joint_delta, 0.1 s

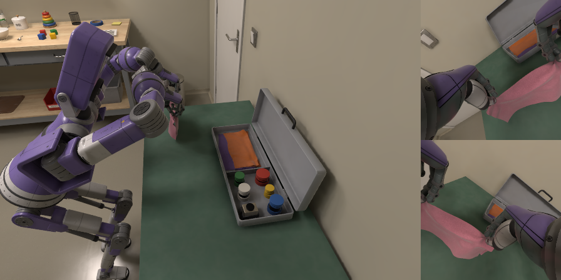R joints 149 2 -88 102 -104 94 -81, 465 131 958, 1 0 -100, 100 0 1, 0, tips 15 41 123, 24 53 125, 6 55 124, -10 43 56. L joints 135 82 -73 127 81 -84 45, 465 301 957, 0 0 -100, -100 0 0, 0, tips 16 -41 123, 23 -52 126, 6 -51 124, -10 -43 56. Torso joints 262. Base. Camera 456 -856 1613, 13 76 -64, 99 -17 0

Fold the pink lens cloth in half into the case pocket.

R495545497538498497492500t501507498i499495498m500497499r500499501 L509458482510483491550500t501492497i499505498m501502499r500500500 T503 B500500500
